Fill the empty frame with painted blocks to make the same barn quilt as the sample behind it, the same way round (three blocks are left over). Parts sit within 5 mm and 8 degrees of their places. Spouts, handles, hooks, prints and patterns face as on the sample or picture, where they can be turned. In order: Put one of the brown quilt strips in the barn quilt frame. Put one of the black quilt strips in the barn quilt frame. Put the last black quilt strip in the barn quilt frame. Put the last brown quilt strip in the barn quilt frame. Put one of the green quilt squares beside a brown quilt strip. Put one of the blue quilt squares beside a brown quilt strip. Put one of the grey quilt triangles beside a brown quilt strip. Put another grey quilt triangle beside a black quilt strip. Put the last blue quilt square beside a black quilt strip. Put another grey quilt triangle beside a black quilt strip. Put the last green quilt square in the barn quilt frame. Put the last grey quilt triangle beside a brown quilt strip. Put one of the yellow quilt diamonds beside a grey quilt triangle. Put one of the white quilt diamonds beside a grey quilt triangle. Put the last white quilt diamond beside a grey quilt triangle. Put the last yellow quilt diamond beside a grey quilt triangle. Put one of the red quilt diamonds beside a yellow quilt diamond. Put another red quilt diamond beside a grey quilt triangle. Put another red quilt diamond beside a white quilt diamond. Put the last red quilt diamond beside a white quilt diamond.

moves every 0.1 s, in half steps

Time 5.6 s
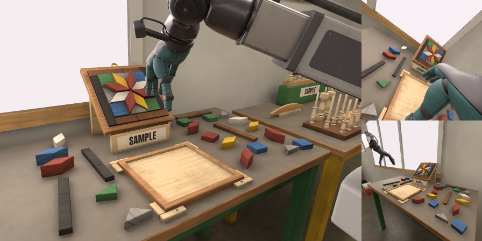C520 R489540399500600501460499592093t515490622i521603619m504605623r487605619l472601598e527498373

R502500504
hold
Ri501500500r500493502l500498501
R500498502i502500500m501500500r500464501l501481507
Rm502500500r501442485l504457503
Rm502500500r503441464l509440481
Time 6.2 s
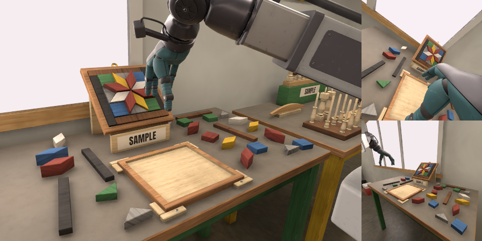C520 R489540399500600501460499592093t515490622i523603619m505605623r487568620l473580605e527498373

Ri501500500r504464462l509453467
Rr503485473
Rl502495489
Rr500499495l502499498
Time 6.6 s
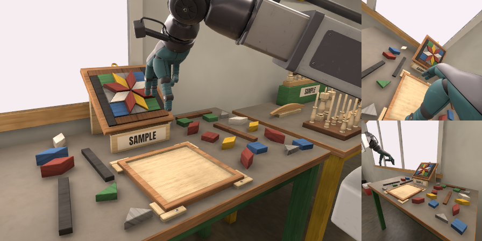C520 R489540399500600501460499592093t515490622i524603619m506605623r491532581l481533574e527498373

R502502504l501499497
Rr500500498l501499498e500502498
Rl501500498e500498500
R500500502l501500499e500494498
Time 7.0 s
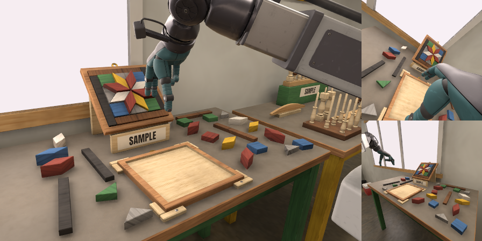C520 R489540399500600501460499592093t515490622i524603619m506605623r491532579l481532572e528497373

Re500496498
Re500496500
Re500494500
Re500494500
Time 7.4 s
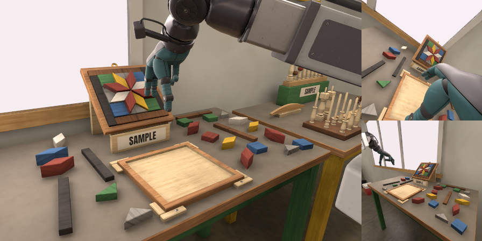C520 R489540399500600501460499592093t515490622i524603619m506605623r491532578l481532571e528496373

R502498504e500496500
Re500496500
hold
hold
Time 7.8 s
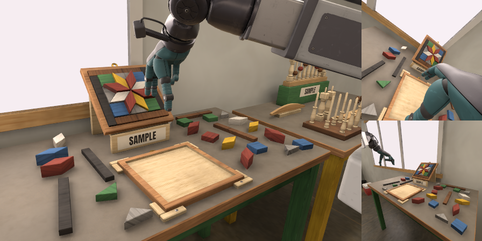C520 R489540399500600501460499592093t515490622i524603619m506605623r491532578l481532571e528495373

hold
hold
R505506524t500503500i500498501m500498500
R510516548500498500500t500506500i500495502m500494500
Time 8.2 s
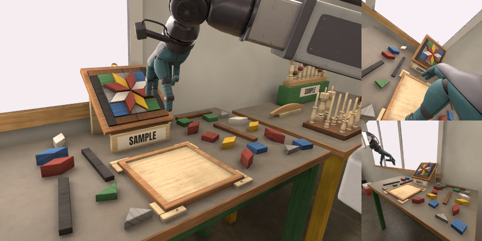C520 R489541402500600501460499591093t515492622i524602620m506604623r491532578l481532571e528496374

R513524569500496500500t500509500i500492502m500491500
R516528585t500510500i500491502m500490500
R518530595500496500500t500510500i500491502m500489500
R520534599500496500500t500511500i500492502m500489500
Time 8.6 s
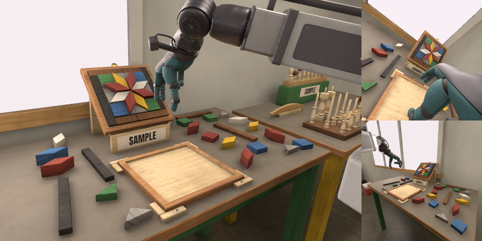C520 R493548420501600500457500590072t515504622i524591622m506591623r491532578l481532571e532501389

R518534599500496502500t500510500i500492501m500490500
R518534601500496502500i500494500m500495500
R520534599500496500500t500499500m500497500
R520534599502496500500t500499500i500498500
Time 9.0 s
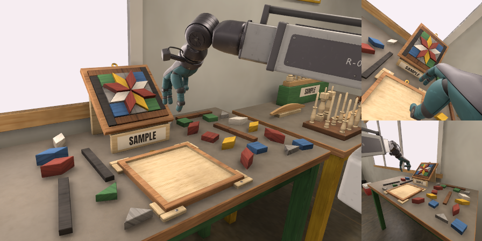C520 R497556442501600500454501589058t515510622i524584623m506583623r491532578l481532571e535507407

R518534599502496500500t500501500
R518534599t500501500i500498500m500498500
R518534599500496502500t500508499i500495500m500495499r500499497l501500498
R518534599502496502500t500502500i500499500m500499500r500500499l501500500
